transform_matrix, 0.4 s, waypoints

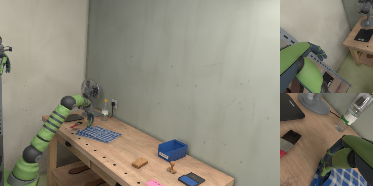R 610 -590 25, -6 4 -100, 85 -52 -8, 0, tips 15 28 147, 22 38 142, 5 40 143. L 361 20 508, 0 0 -100, -100 0 0, 118, tips 15 27 141, 23 -110 144, 6 -110 144. Camera -1447 -579 816, 95 -21 -21, -19 -98 10
right matrix: 0.525 0.849 -0.063 0.610 0.851 -0.523 0.042 -0.590 0.002 -0.076 -0.997 0.025; gripper: 0.000; thumb: 0.015 0.028 0.147; index: 0.022 0.038 0.142; middle: 0.005 0.040 0.143
left matrix: 0.001 -1.000 -0.002 0.361 -1.000 -0.001 0.001 0.020 -0.001 0.002 -1.000 0.508; gripper: 0.118; thumb: 0.015 0.027 0.141; index: 0.023 -0.110 0.144; middle: 0.006 -0.110 0.144

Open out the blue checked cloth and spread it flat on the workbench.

right matrix: 0.663 0.746 -0.053 0.636 0.748 -0.662 0.047 -0.620 0.000 -0.071 -0.997 0.023; thumb: 0.016 0.038 0.146; index: 0.021 0.034 0.140; middle: 0.006 0.037 0.141
left matrix: 0.001 -1.000 -0.001 0.361 -1.000 -0.001 0.000 0.019 0.000 0.001 -1.000 0.508
